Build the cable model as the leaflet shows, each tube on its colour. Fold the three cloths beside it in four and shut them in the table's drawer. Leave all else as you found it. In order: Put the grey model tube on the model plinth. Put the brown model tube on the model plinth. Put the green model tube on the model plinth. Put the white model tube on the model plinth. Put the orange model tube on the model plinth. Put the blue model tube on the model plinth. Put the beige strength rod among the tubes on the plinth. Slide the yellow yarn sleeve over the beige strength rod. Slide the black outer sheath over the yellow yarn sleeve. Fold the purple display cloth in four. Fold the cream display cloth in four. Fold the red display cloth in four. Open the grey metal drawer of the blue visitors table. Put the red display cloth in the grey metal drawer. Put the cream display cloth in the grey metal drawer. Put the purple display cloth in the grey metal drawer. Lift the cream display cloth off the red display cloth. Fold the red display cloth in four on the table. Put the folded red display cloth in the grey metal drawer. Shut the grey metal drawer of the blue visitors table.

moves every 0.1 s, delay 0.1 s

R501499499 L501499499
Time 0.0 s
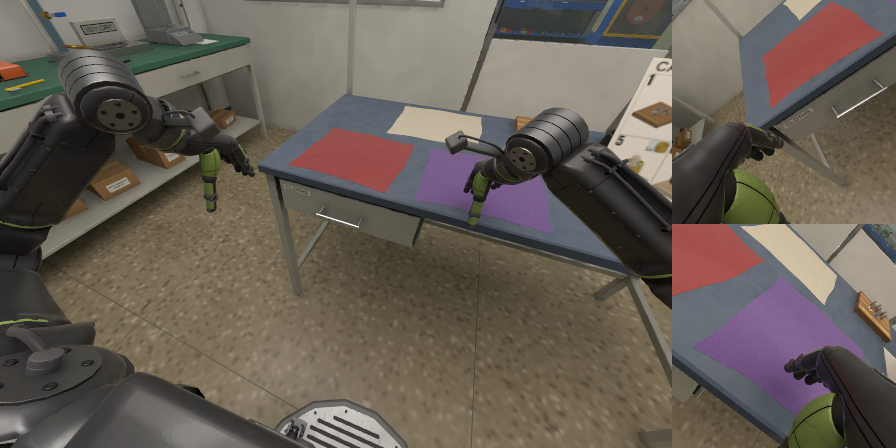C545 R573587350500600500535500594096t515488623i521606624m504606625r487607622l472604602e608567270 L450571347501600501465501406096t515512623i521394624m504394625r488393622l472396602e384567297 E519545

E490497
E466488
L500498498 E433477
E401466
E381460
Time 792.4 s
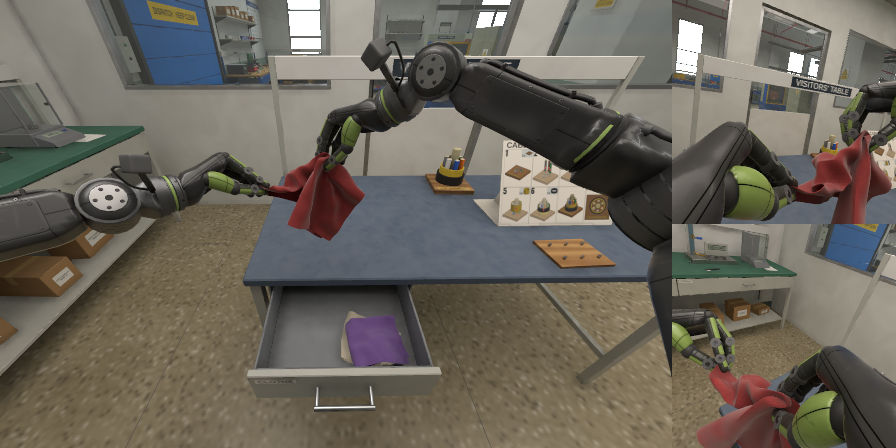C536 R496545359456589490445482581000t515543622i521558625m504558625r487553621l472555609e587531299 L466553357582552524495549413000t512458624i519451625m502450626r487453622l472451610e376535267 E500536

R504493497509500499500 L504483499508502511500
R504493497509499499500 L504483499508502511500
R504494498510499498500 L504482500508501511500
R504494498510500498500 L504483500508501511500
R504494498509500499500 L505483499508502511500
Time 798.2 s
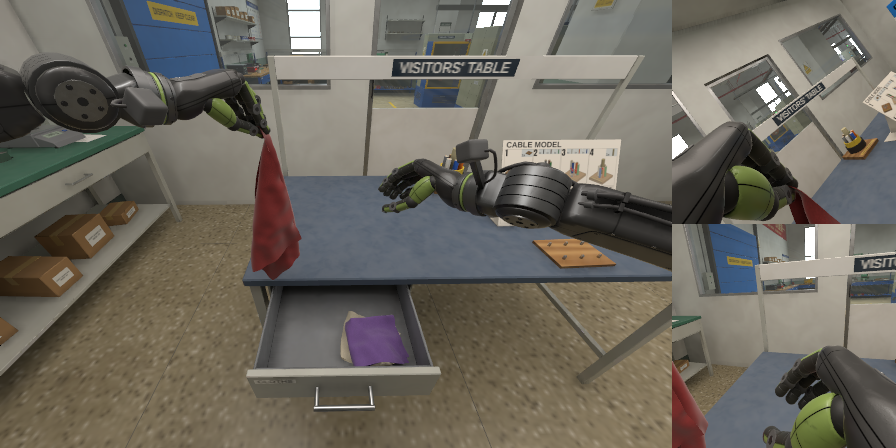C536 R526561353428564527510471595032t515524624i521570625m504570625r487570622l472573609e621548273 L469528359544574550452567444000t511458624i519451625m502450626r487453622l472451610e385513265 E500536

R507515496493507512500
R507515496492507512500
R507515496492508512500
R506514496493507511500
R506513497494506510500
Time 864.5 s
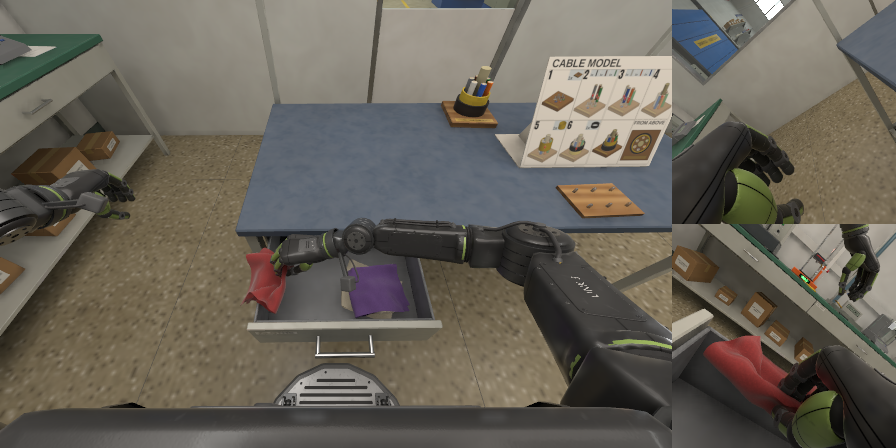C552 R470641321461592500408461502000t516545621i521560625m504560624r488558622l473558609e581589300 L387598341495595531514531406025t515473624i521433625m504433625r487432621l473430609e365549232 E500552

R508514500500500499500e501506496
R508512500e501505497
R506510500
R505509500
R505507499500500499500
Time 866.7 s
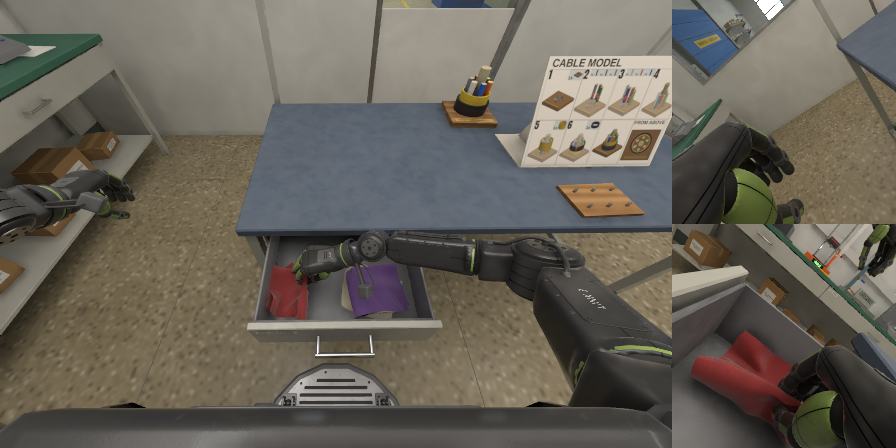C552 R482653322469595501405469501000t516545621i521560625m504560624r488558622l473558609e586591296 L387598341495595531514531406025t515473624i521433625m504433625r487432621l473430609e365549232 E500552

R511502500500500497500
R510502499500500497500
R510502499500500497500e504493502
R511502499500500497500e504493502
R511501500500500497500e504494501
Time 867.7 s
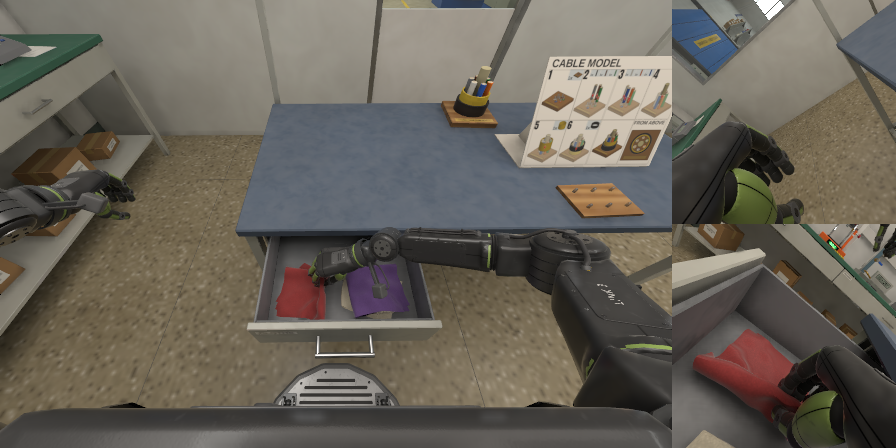C552 R493656322480598501402480501000t516545621i521560625m504560624r488558622l473558609e591586296 L387598341495595531514531406025t515473624i521433625m504433625r487432621l473430609e365549232 E500552

R507500500500500498500
R506500500
R505500499500499499500
R504500499500499499500
R502499499500500499500
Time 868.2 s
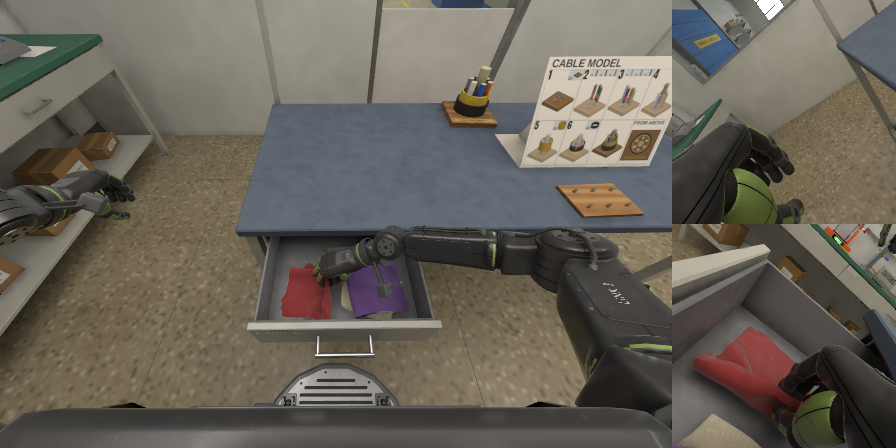C552 R496656322482598500402482500000t516545621i521560625m504560624r488558622l473558609e592585296 L387598341495595531514531406025t515473624i521433625m504433625r487432621l473430609e365549232 E500552

hold
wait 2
R501499500
R501499501501501500500
R501499502
R502499502501501501500
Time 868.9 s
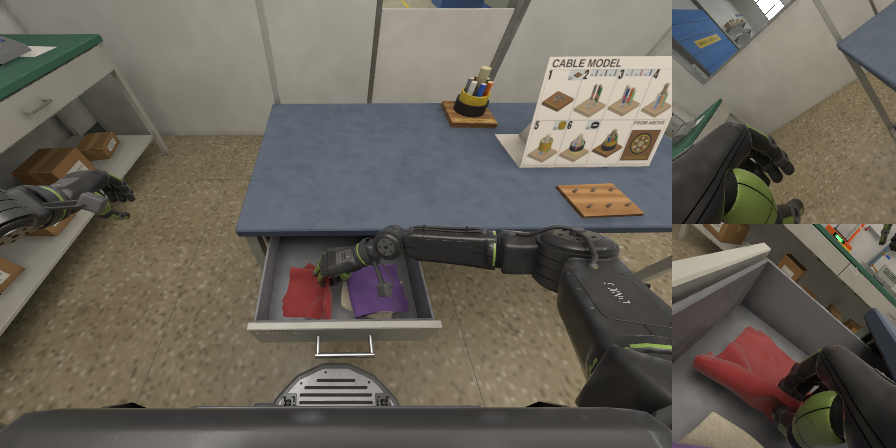C552 R496656322483599501401483501000t516545621i521560625m504560624r488558622l473558609e592585296 L387598341495595531514531406025t515473624i521433625m504433625r487432621l473430609e365549232 E500552

R502499504502502501500
R502499504502502501500
R502499504502502500500
R502499505502503500500
R502498505503503500500
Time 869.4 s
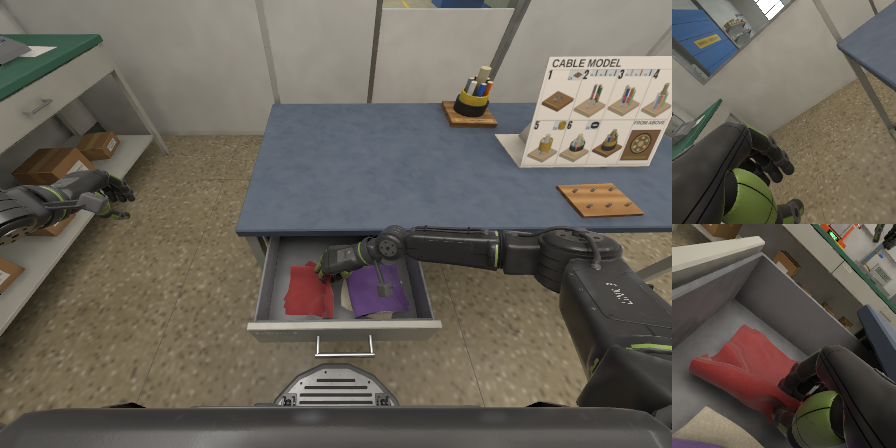C552 R497656324482598504402482504000t516545621i521560625m504560624r488558622l473558609e593585296 L387598341495595531514531406025t515473624i521433625m504433625r487432621l473430609e365549232 E500552

R502498505503502501500
R502499504502502501500
R502499505502502500500
R502499504502502500500
R501498504502502501500
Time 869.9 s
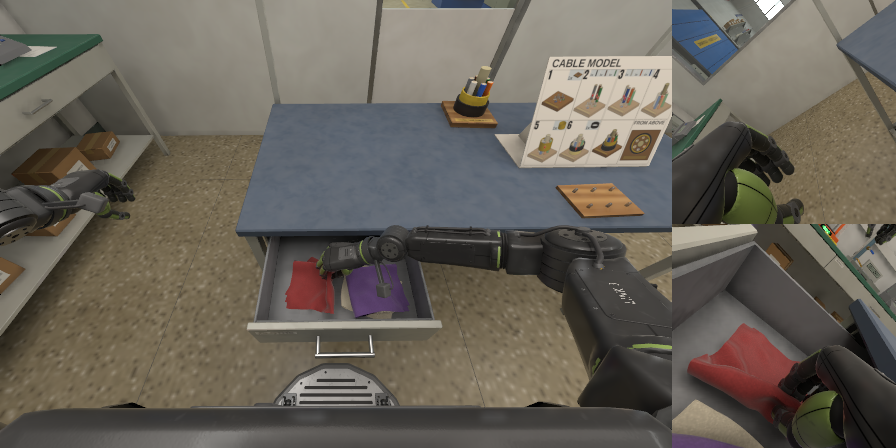C552 R497656328482598510402481507000t516545621i521560625m504560624r488558622l473558609e593584296 L387598341495595531514531406025t515473624i521433625m504433625r487432621l473430609e365549232 E500552

R501499503502502501500
R501499502
R502499501501501500500
hold
R501499500
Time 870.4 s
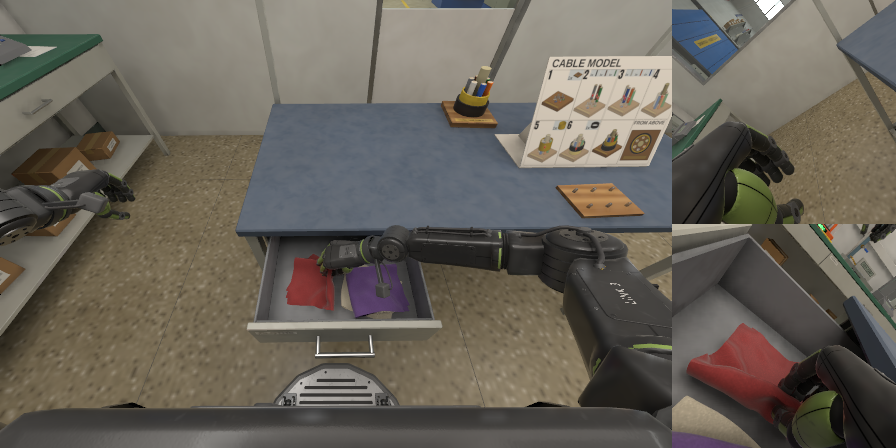C552 R498656329482598512402480510000t516545621i521560625m504560624r488558622l473558609e594584295 L387598341495595531514531406025t515473624i521433625m504433625r487432621l473430609e365549232 E500552

hold
hold
R499496499
R497492498
R494488497500499500500
R491485496
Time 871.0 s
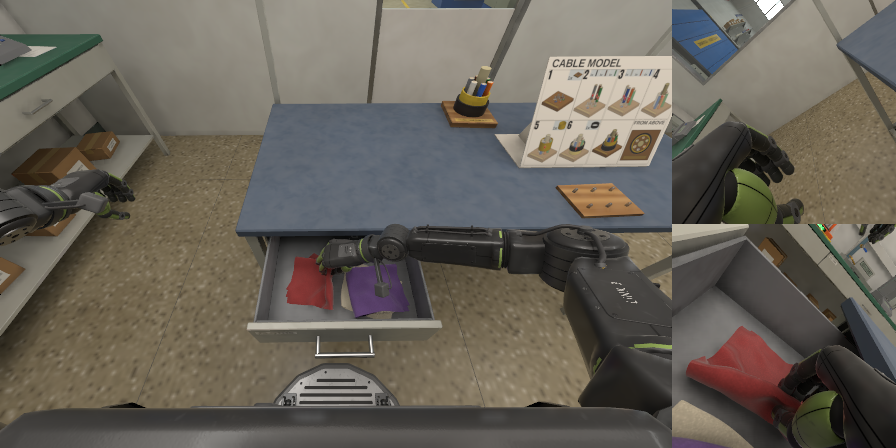C552 R496653329482598512402481509000t516545621i521560625m504560624r488558622l473558609e594583296 L387598341495595531514531406025t515473624i521433625m504433625r487432621l473430609e365549232 E500552

R489481496500499501500e496491507
R488477495
R488475495500499501500
R488475495
R489475495501499501500
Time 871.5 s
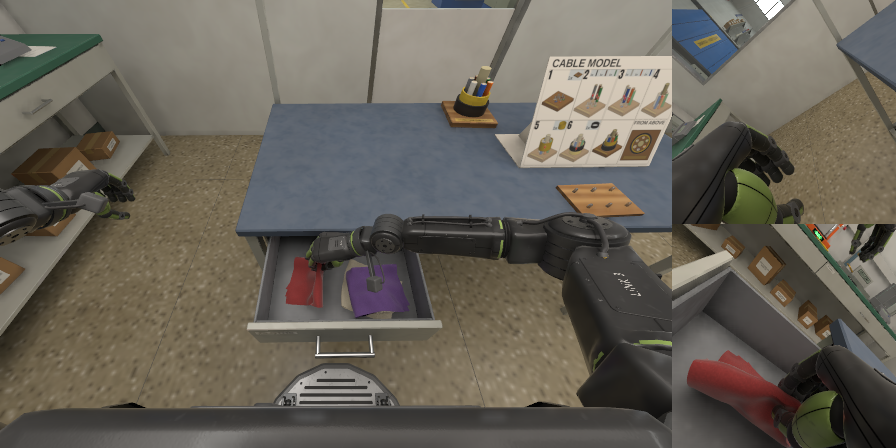C552 R490642327480597512402479508000t516545621i521560625m504560624r488558622l473558609e592579299 L387598341495595531514531406025t515473624i521433625m504433625r487432621l473430609e365549232 E500552

R490475495503499501500
R491474495504500501500
R492474494504500501500
R492473494504500501500
R493473495504500501500
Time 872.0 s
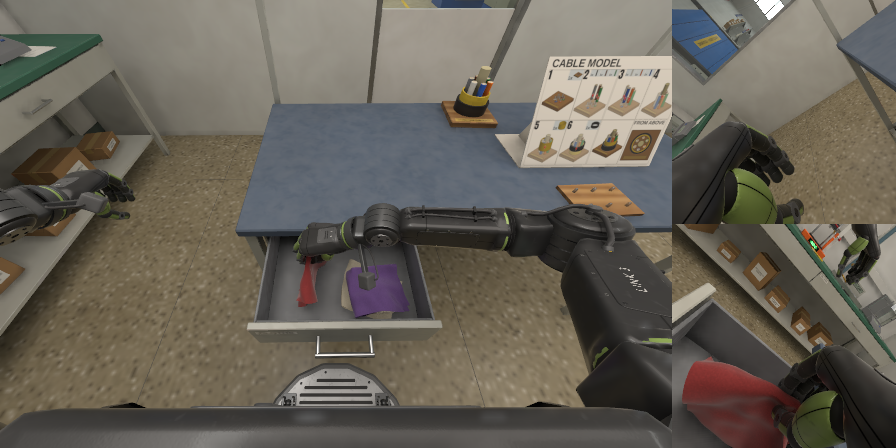C552 R484628324479596518403478506000t516545621i521560625m504560624r488558622l473558609e591576301 L387598341495595531514531406025t515473624i521433625m504433625r487432621l473430609e365549232 E500552

R493474495504500501500
R493474495504500501500
R492474495504500501500
R492474495504500502500
R493474494504500501500
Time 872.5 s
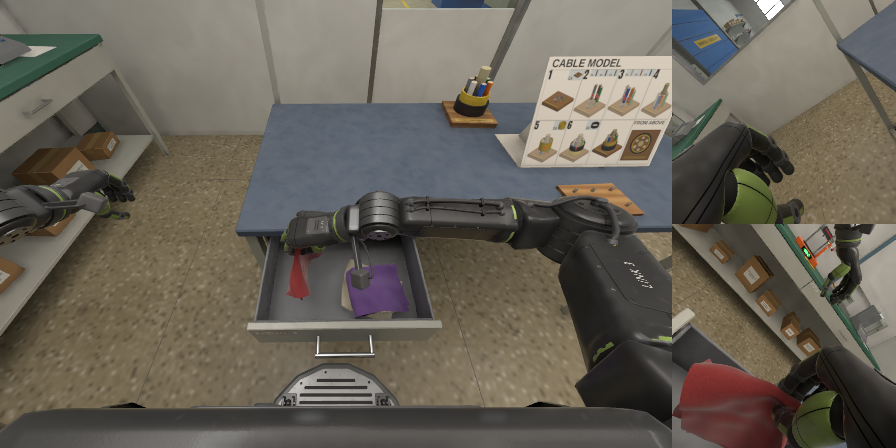C552 R480614322477594525403475504000t516545621i521560625m504560624r488558622l473558609e590573303 L387598341495595531514531406025t515473624i521433625m504433625r487432621l473430609e365549232 E500552

R493474495504500501500e493487507
R492474495504499501500e493487507
R492474495504499501500e492490506
R489475494504500502500e488492507
R486478495504500502500e485493508
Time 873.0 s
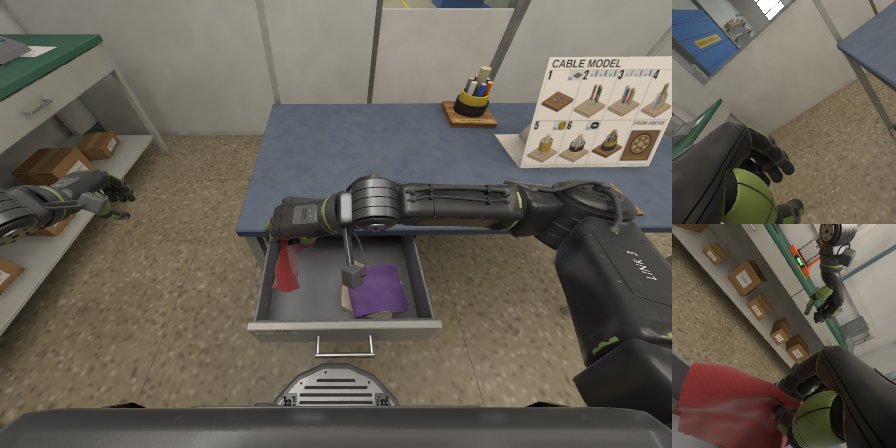C552 R475601320475591532404473502000t516545621i521560625m504560624r488558622l473558609e586568306 L387598341495595531514531406025t515473624i521433625m504433625r487432621l473430609e365549232 E500552

R481482495503500501500e480497509
R478486497503500501500e476501508
R476492497502501502500e474501508
R475496498502501502500e474503507
R474498497502500502500
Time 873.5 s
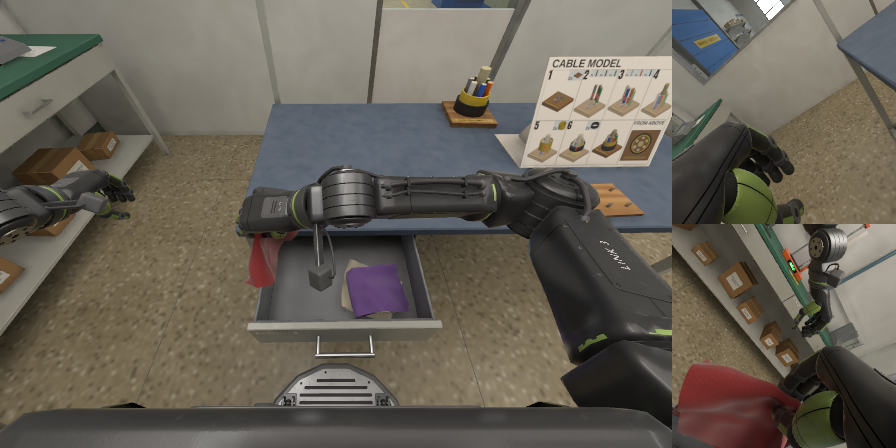C552 R463595319474589536404471501000t516545621i521560625m504560624r488558622l473558609e574567310 L387598341495595531514531406025t515473624i521433625m504433625r487432621l473430609e365549232 E500552

R474497497502500502500
R475498497502501502500
R475498498
R474499498501500502500
R474501498502500502500
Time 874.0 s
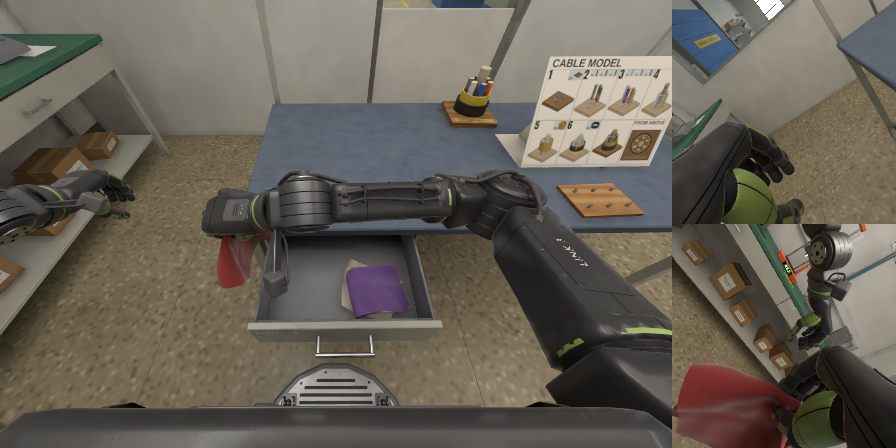C552 R448594319471588539405468501000t516545621i521560625m504560624r488558622l473558609e560570312 L387598341495595531515531406025t515473624i521433625m504433625r487432621l473430609e365549232 E500552

R476506498502501502500
R480511498502501503500
R485517498501500503500
R491523498501500503500
R496525499501500503500
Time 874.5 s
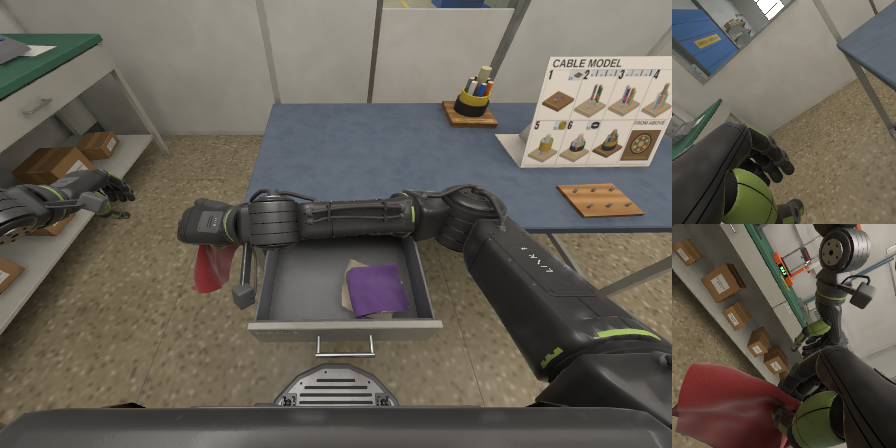C552 R438601319468586541406465501000t516545621i521560625m504560624r488558622l473558609e552575311 L387598341495595531514531406025t515473624i521433625m504433625r487432621l473430609e365549232 E500552

R499525499500500503500
R500523500500500503500e502516493
R500520499e501513494
R501517499500500502500
R501514499
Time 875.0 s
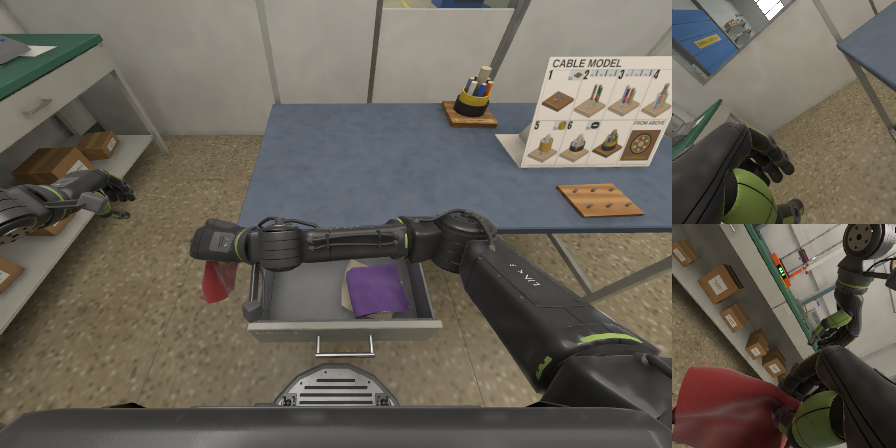C552 R437614319464584541408460501000t516545621i521560625m504560624r488558622l473558609e552587306 L387598341495595531514531406025t515473624i521433625m504433625r487432621l473430609e365549232 E500552

R501510499
R500506500
R500503500
hold
hold
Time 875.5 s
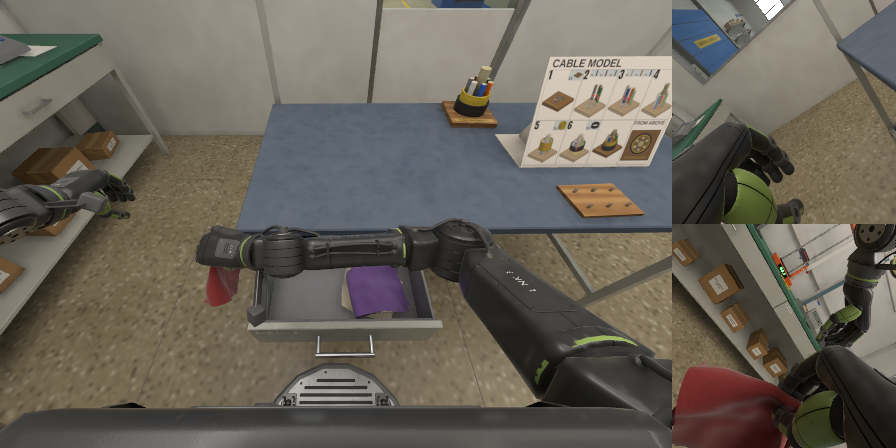C552 R437618319464584541408460501000t516545621i521560625m504560624r488558622l473558609e553590305 L387598341495595531514531406025t515473624i521433625m504433625r487432621l473430609e365549232 E500552

hold
hold
hold
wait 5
R502495499
R502490499499501500500
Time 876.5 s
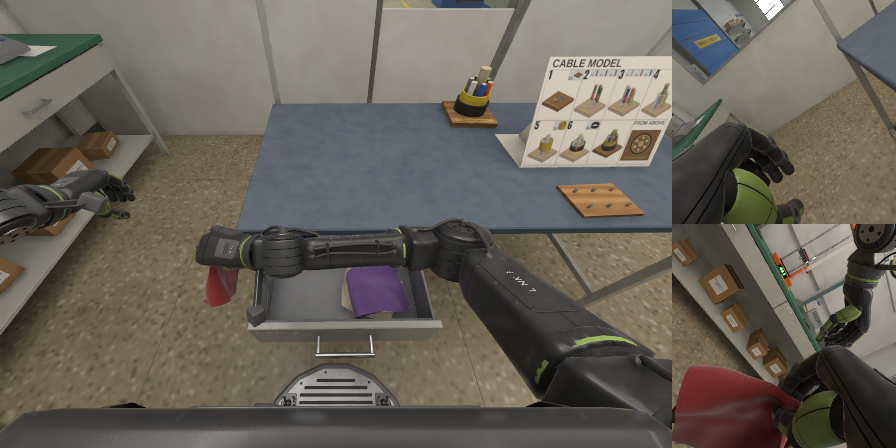C552 R437618319464584541408460501000t516545621i521560625m504560624r488558622l473558609e553589305 L387598341495595531514531406025t515473624i521433625m504433625r487432621l473430609e365549232 E500552

R502485499497503500500
R502482499496504499500
R503477499496504499500
R503473498496505499500
R503472498495506499500
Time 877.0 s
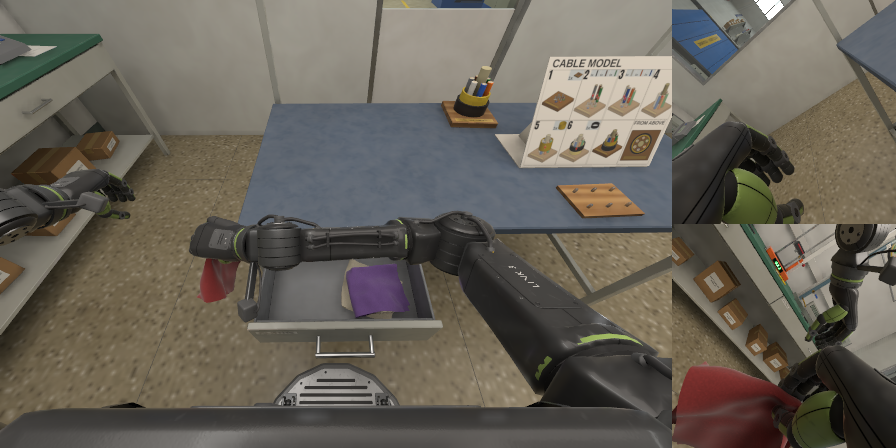C552 R438609318467587538408461509000t516545621i521560625m504560624r488558622l473558609e551585307 L387598341495595531514531406025t515473624i521433625m504433625r487432621l473430609e365549232 E500552

R504471499495506499500
R508473499494506498500e496482507
R511475498494506498500e499484506
R511481499495508500500e499491503
R510487499496511501500
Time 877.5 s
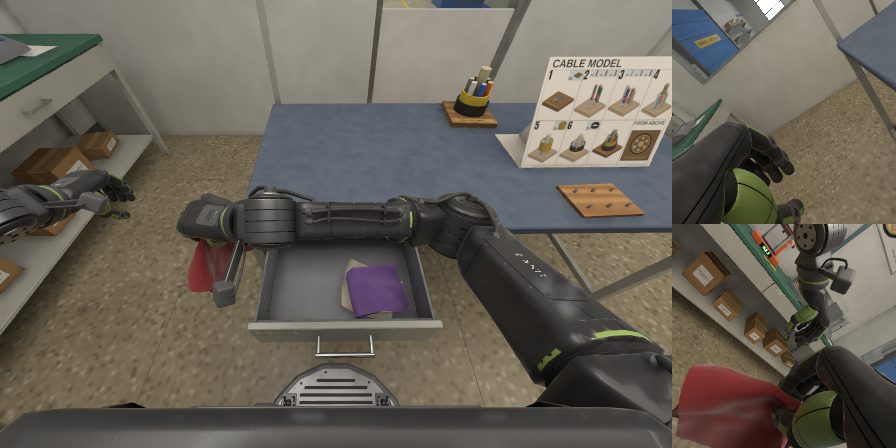C552 R441595318473591532409465523000t516545621i521560625m504560624r488558622l473558609e550578310 L387598341495595531515531406025t515473624i521433625m504433625r487432621l473430609e365549232 E500552

R510492499497512501500
R511493497497512501500
R512494498497512501500
R513495498497512501500
R514496498497512501500
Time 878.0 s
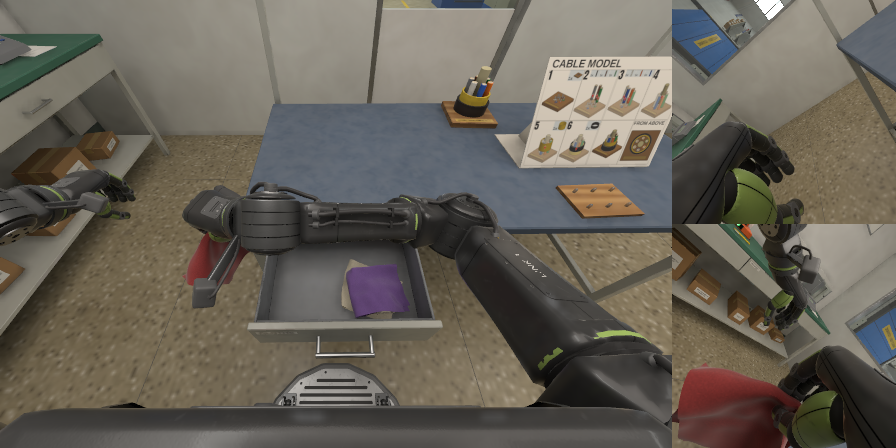C552 R447592317478592531418465545000t516545621i521560625m504560624r488558622l473558609e549580309 L387598341495595531514531406025t515473624i521433625m504433625r487432621l473430609e365549232 E500552

R515497498497512501500
R515497498497512501500
R515497498497512501500
R513497498497511501500
R512498498497510500500
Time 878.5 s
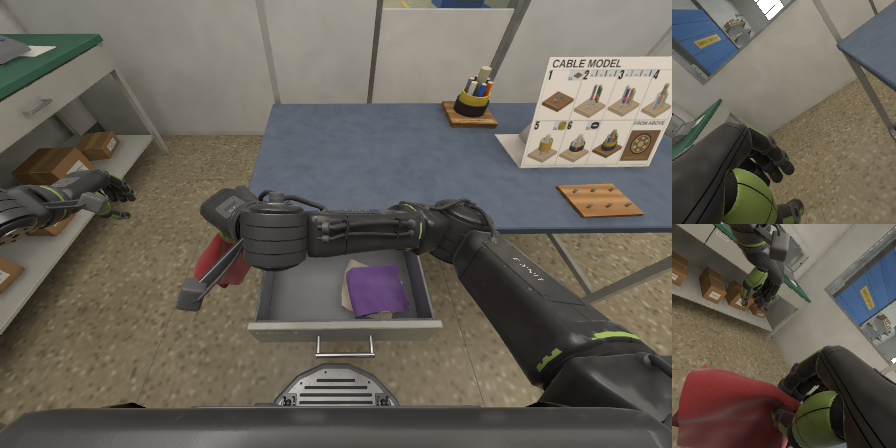C552 R455591316483594530431466564000t516545621i521560625m504560624r488558622l473558609e549582308 L387598341495595531514531406025t515473624i521433625m504433625r487432621l473430609e365549232 E500552

R510498499498508500500
R508498499499507500500e498496502
R506498499499505500500e499493503
R505498499499503500500e500493503
Re500496502
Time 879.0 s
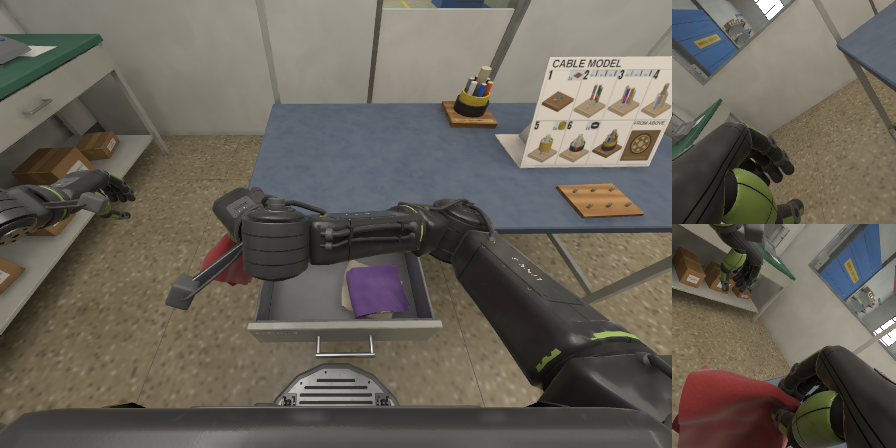C552 R459590316486595529440468573000t516545621i521560625m504560624r488558622l473558609e549580309 L387598341495595531515531406025t515473624i521433625m504433625r487432621l473430609e365549232 E500552

R502499499500501500500
hold
hold
hold
hold
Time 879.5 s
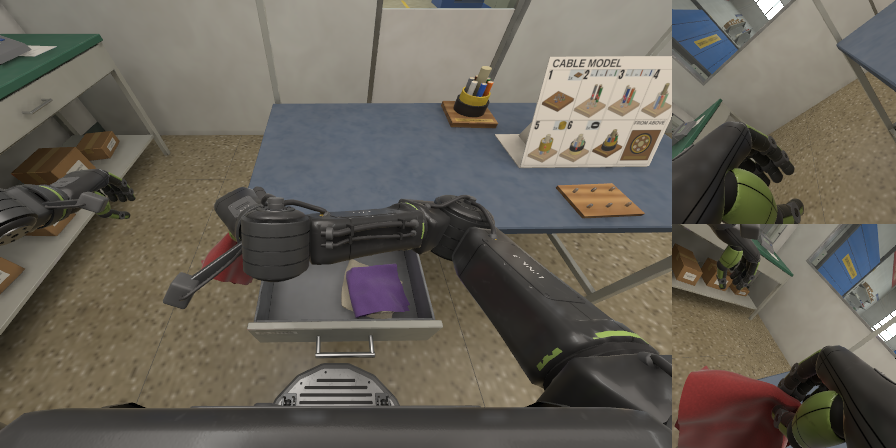C552 R459590316486595529441469574000t516545621i521560625m504560624r488558622l473558609e548579309 L387598341495595531514531406025t515473624i521433625m504433625r487432621l473430609e365549232 E500552

hold
B498500500
B489500500
B474500500
B459500500
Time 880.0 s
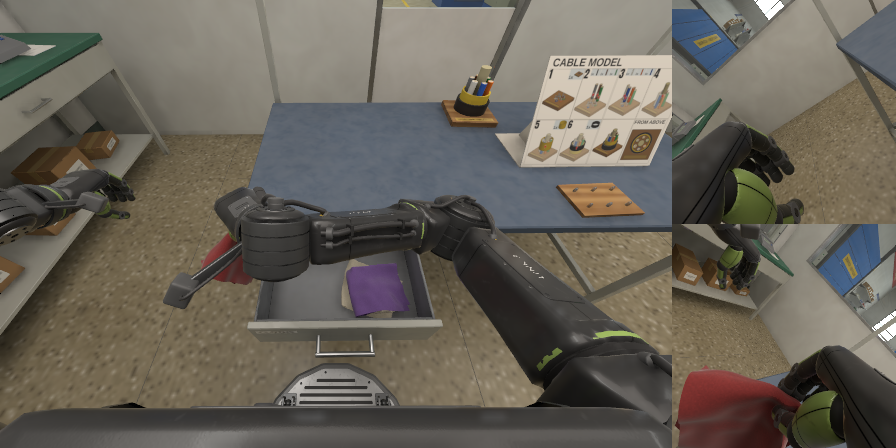C552 R459591315486595528441469575000t516545621i521560625m504560624r488558622l473558609e548579305 L387598341495595530514531406025t515473624i521433625m504433625r487432621l473430609e365549228 E500552

B449500500
B445500500
B448500500
B457500499
B470500499
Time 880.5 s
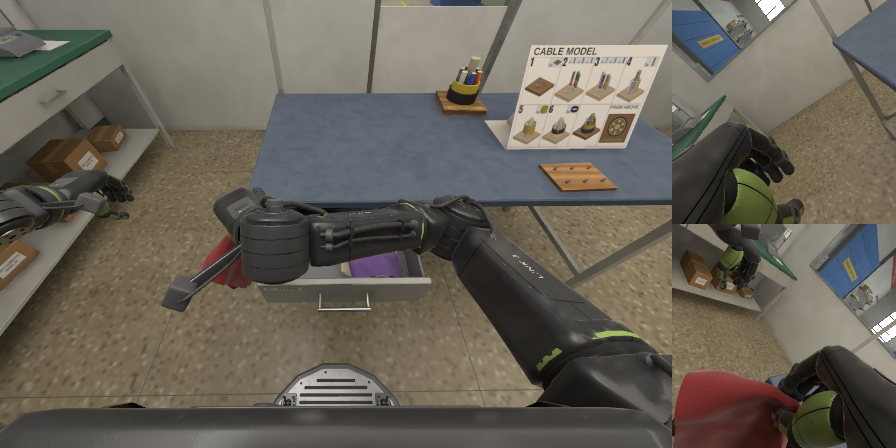C551 R459590316486595530441468574000t516545621i521560625m504560624r488558622l473558609e548580309 L387597342495595532515532406025t515473624i521433625m504433625r487432621l473430609e365549232 E500552

B485500500
hold
hold
hold
hold
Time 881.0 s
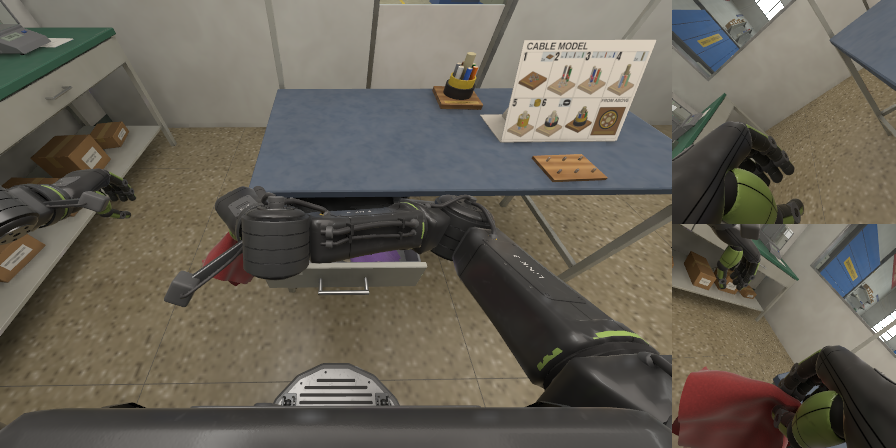C552 R459590316486595529441469574000t516545621i521560625m504560624r488558622l473558609e548580309 L387598341495595531514531406025t515473624i521433625m504433625r487432621l473430609e365549232 E500552

hold
hold
hold
hold
hold
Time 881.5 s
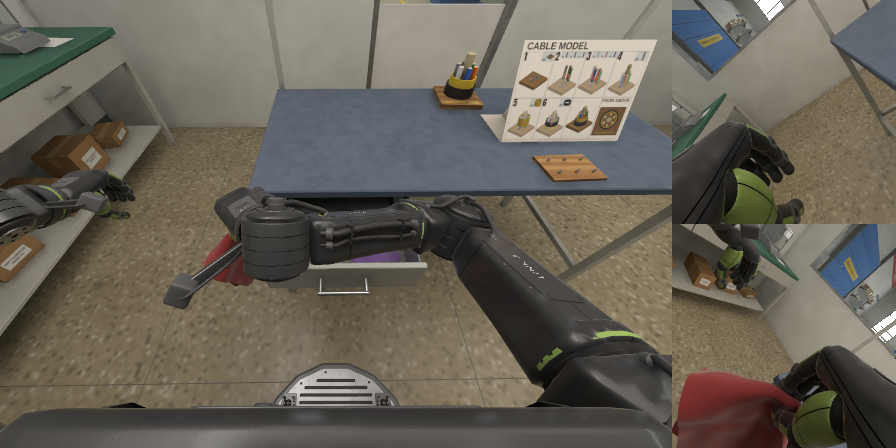C552 R459590316486595529441469574000t516545621i521560625m504560624r488558622l473558609e548580309 L387598341495595531514531406025t515473624i521433625m504433625r487432621l473430609e365549232 E500552

hold
hold
hold
hold
hold
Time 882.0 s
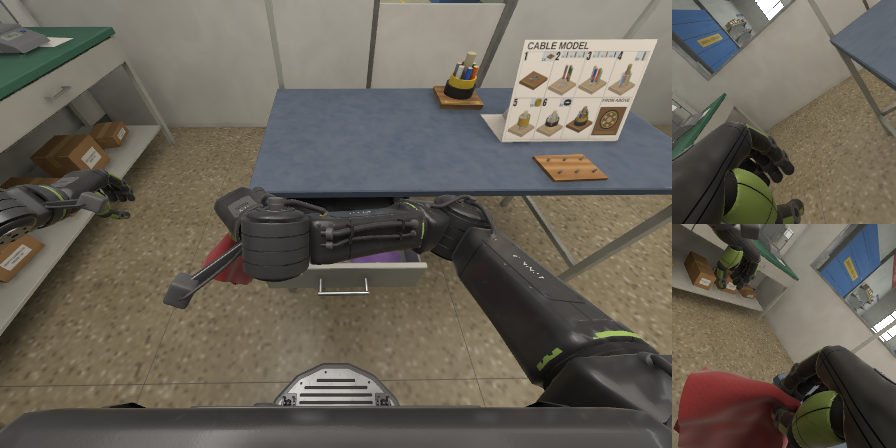C552 R459590316486595529441469574000t516545621i521560625m504560624r488558622l473558609e548580309 L387598341495595531514531406025t515473624i521433625m504433625r487432621l473430609e365549232 E500552

hold
hold
hold
hold
hold
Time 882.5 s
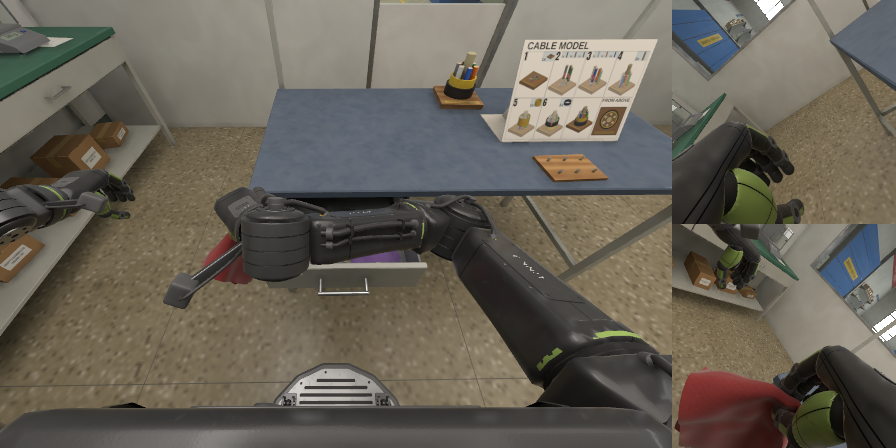C552 R459590316486595529441469574000t516545621i521560625m504560624r488558622l473558609e548580309 L387598341495595531514531406025t515473624i521433625m504433625r487432621l473430609e365549232 E500552

hold
hold
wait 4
R504500498499502500500
R507501497499504500500
R510502495498505500500
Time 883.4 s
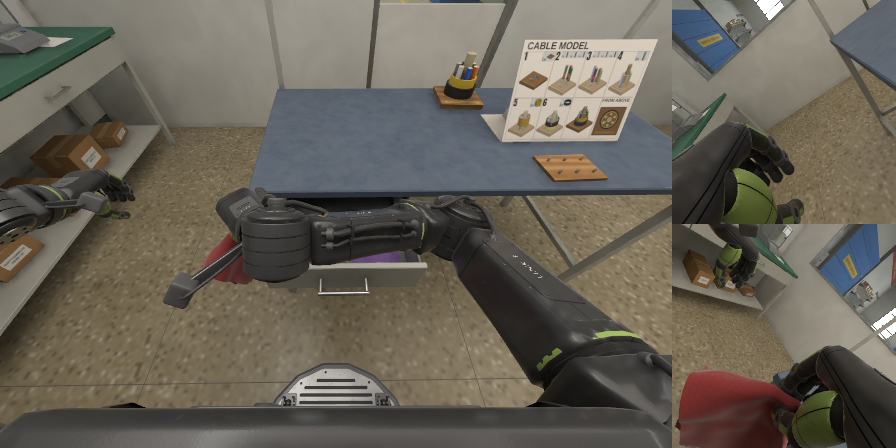C552 R461591315487595528443469576000t516545621i521560625m504560624r488558622l473558609e548580309 L387598341495595531514531406025t515473624i521433625m504433625r487432621l473430609e365549232 E500552

R513503493497507500500
R517505492496509500500
R520506492496511500500e501499500
R521506492496512500500e504492504
R521506491496512499500e503490505
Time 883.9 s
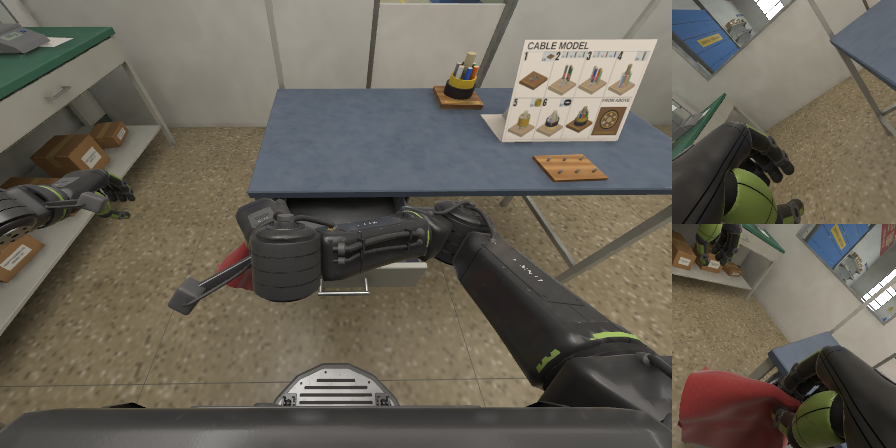C552 R469594312491597524457475587000t516545621i521560625m504560624r488558622l473558609e550581309 L387598341495595531514531406025t515473624i521433625m504433625r487432621l473430609e365549232 E500552

R520507491495512499500e502491504
R519508492495512500500e502492503
R518510493495511500500e504485505
R517512495494511499500e505480507
R515514497492510498500e504486504
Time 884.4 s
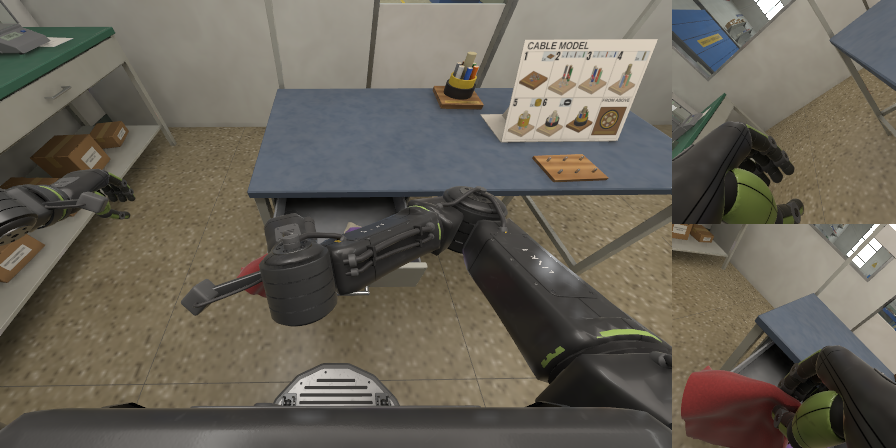C552 R479599307496599516477483596000t516545621i521560625m504560624r488558622l473558609e553574311 L387598341495595531514531406025t515473624i521433625m504433625r487432621l473430609e365549232 E500552

R513516498491509498500e505497501
R511518499491509499500e506500500
R510519499491509499500e505499500
R509517499492508499500e505496501
R508516500493507499500e506494502
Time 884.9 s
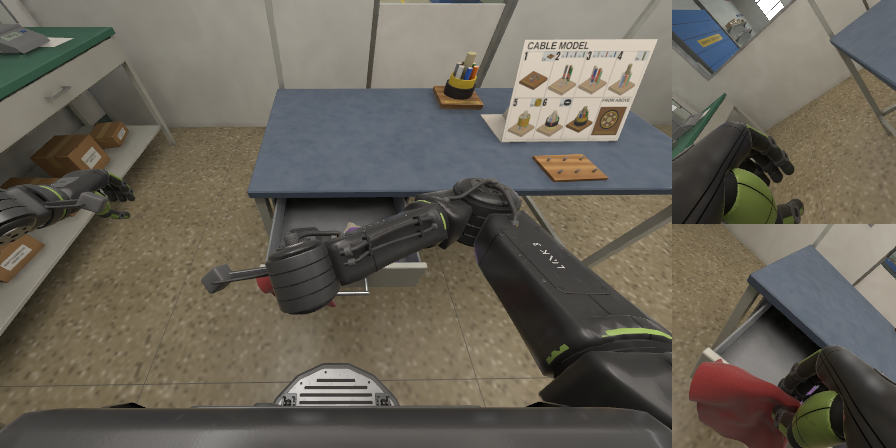C552 R485609306499600500493500600000t516545621i521560625m504560624r488558622l473558609e556572312 L387598341495595531515531406025t515473624i521433625m504433625r487432621l473430609e365549232 E500552

R507513500494506499500e503495501
R505510500495504499500e503496501
R504507499496503500500e502496501
R503505499497502500500e501496501
R502502500e500497501
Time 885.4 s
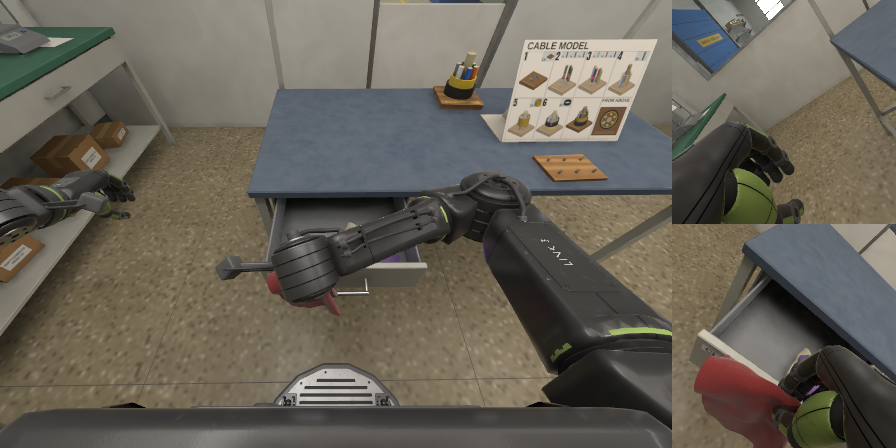C552 R487615306500600492501508600000t516545621i521560625m504560624r488558622l473558609e558570312 L387598341495595531514531406025t515473624i521433625m504433625r487432621l473430609e365549232 E500552

R501500500500501500500e499498501
hold
hold
hold
hold
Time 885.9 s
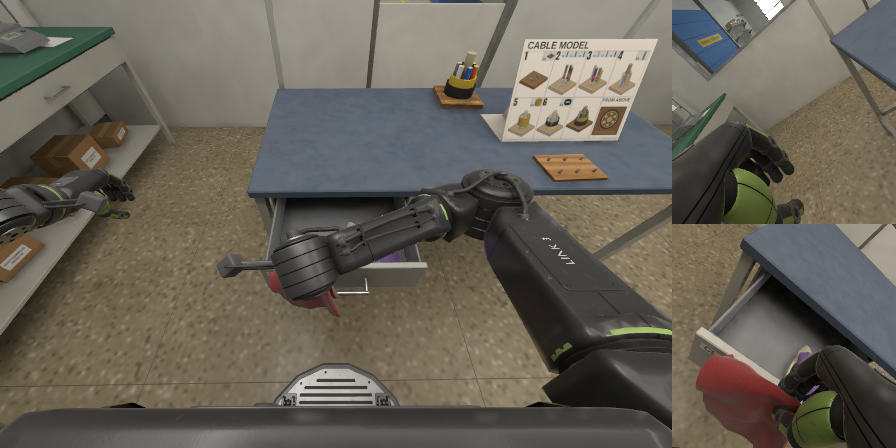C552 R487615306500600491502509600000t516545621i521560625m504560624r488558622l473558609e558569312 L387598341495595531514531406025t515473624i521433625m504433625r487432621l473430609e365549232 E500552

hold
R501499499
hold
hold
hold
hold
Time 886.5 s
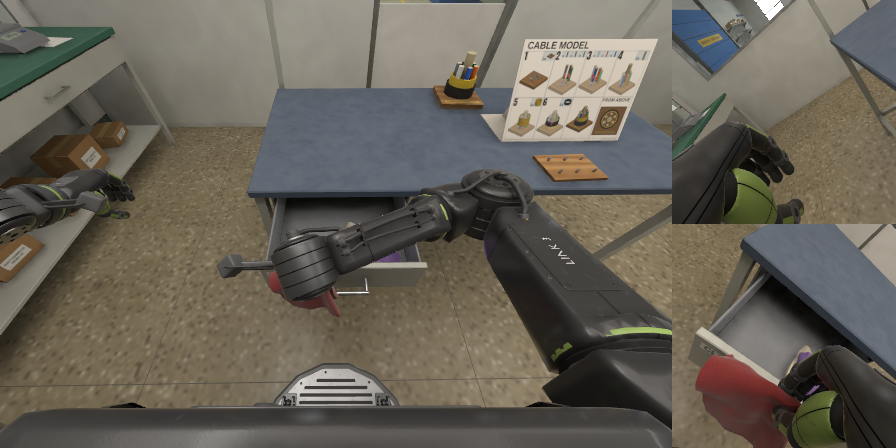C552 R487615306500600491502509600000t516545621i521560625m504560624r488558622l473558609e558569312 L387598341495595531514531406025t515473624i521433625m504433625r487432621l473430609e365549232 E500552

hold
hold
R501499502499500500500e501496501
R501500504e502492502
R501501507498500500500e503490502
R501502509497500500500e506491502
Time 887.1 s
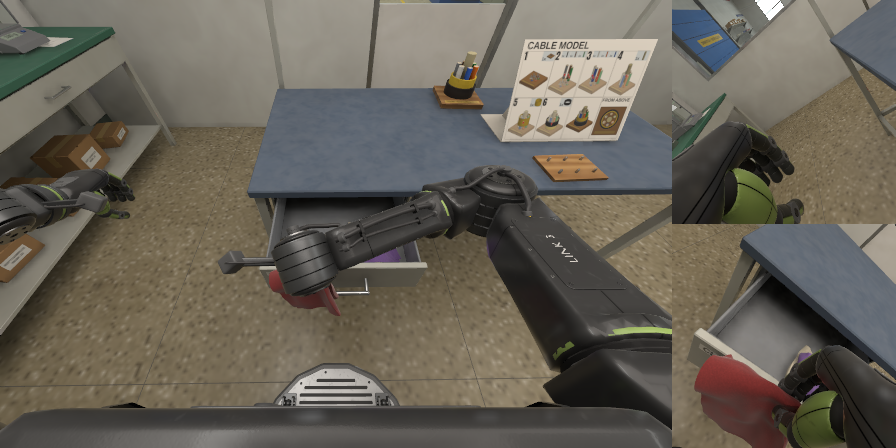C552 R487616308500599489501511599000t516545621i521560625m504560624r488558622l473558609e559567313 L387598341495595531515531406025t515473624i521433625m504433625r487432621l473430609e365549232 E500552

R501502513497500500500e506494501
R501503514497500500500
R501503515497500501500
R501504515496500501500
R501504515496500500500
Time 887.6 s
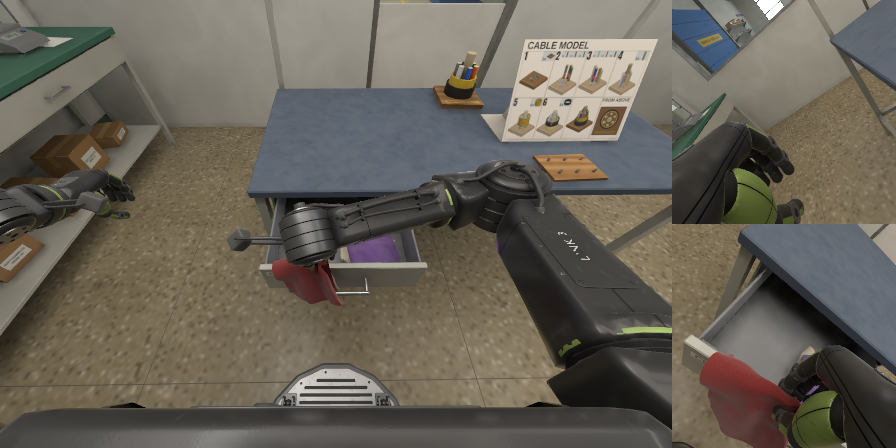C552 R487618316500599483501517599000t516545621i521560625m504560624r488558622l473558609e563566313 L387598341495595531514531406025t515473624i521433625m504433625r487432621l473430609e365549232 E500552

R501504515496500500500
R501504515496500500500
R501504515496500500500
R501505515497500500500
R501505514497500501500
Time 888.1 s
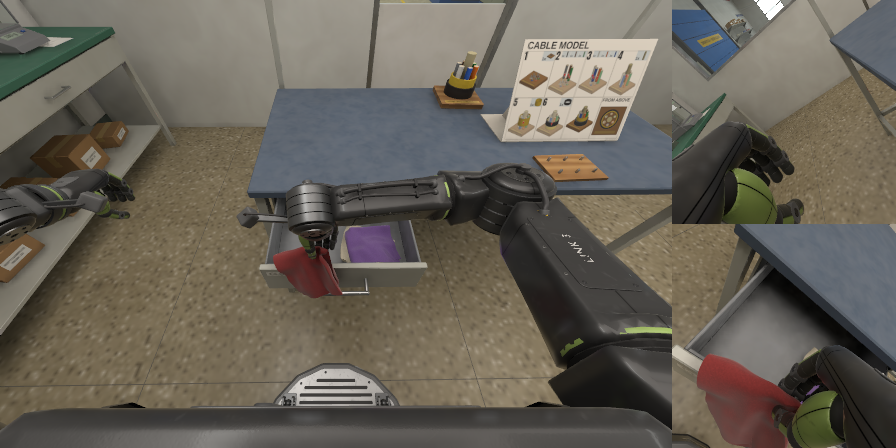C552 R487620324500597475501525597000t516545621i521560625m504560624r488558622l473558609e564567312 L387598341495595531514531406025t515473624i521433625m504433625r487432621l473430609e365549232 E500552

R501505514496500501500
R501506514496500500500
R501507514497500500500
R501507513497500500500
R501507513496500500500
